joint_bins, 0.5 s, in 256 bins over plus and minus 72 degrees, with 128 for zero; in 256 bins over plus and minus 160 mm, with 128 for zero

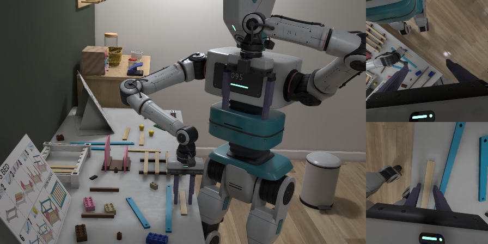R joints 73 24 -108 111 -114 73 50, 332 -66 12, 0 0 -100, 67 -74 0, 42. L joints 134 40 -98 111 129 -97 71, 340 151 418, 0 0 -100, 0 100 0, 128. Torso joints 389. Base. Camera 1367 714 772, -75 -58 -33, -63 78 6

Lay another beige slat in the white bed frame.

128 128 128 128 128 128 128 0 128 128 128 128 128 128 128 255 128 128 128 128
